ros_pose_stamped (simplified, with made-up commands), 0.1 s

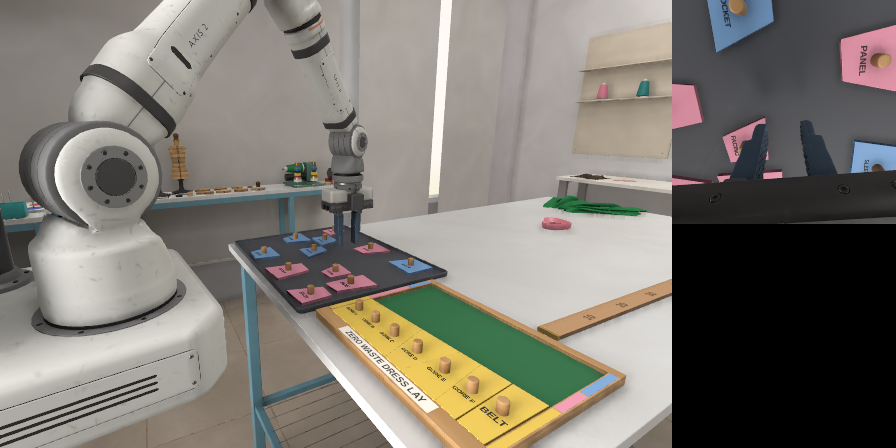R 535 158 66, 0 1 -100, 100 -9 0, 30. Base. Camera 54 -505 318, 54 80 -25, 83 -56 0
pose: {position: {x: 0.5351, y: 0.1584, z: 0.0661}, orientation: {x: -0.740, y: -0.673, z: -0.001, w: 0.003}}
gripper: {position: 0.0303}
base: {forward: 0.0000, left: 0.0000, turn_left: 0.000}

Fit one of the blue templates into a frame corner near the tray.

pose: {position: {x: 0.5501, y: 0.2098, z: 0.0658}, orientation: {x: -0.740, y: -0.673, z: -0.003, w: 0.004}}
base: {forward: -0.0002, left: 0.0000, turn_left: 0.000}
